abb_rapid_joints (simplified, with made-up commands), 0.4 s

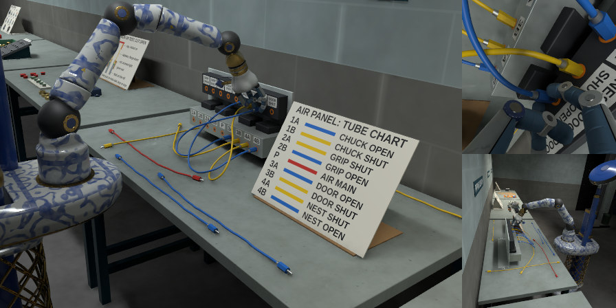R joints -18 36 -41 82 38 47 -34, 681 -80 192, 45 -1 -89, 89 1 45, 28, tips 0 29 102, 15 11 146, -17 9 147. Torso joints 522. Base. Camera -276 -1269 609, 55 76 -36, 81 -58 2
MoveAbsJ [-18.2,35.8,-41.4,82.0,38.5,47.4,-33.5], v10, fine, tool0;
g_MoveTo 28.3;
Set_thumb [0.0,28.6,102.4];
Set_index [14.6,11.5,146.2];
Set_middle [-16.9,9.2,146.9];
Set_torso [522.3];
Set_base [0.0,0.0,0.0];

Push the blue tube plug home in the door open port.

MoveAbsJ [-19.5,30.5,-39.9,91.1,40.7,39.1,-37.9], v100, fine, tool0;
Set_thumb [0.0,28.5,101.8];
Set_index [19.4,4.2,145.8];
Set_middle [-16.7,9.0,146.9];
